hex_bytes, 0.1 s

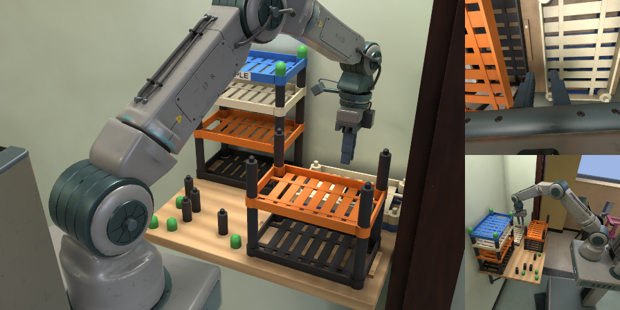R 245 550 1000, -7 99 -13, 43 14 89, 21. Base. Camera 1473, -1 47 88, 100 3 0

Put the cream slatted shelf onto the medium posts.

7FD80680B800800800CF4800800800
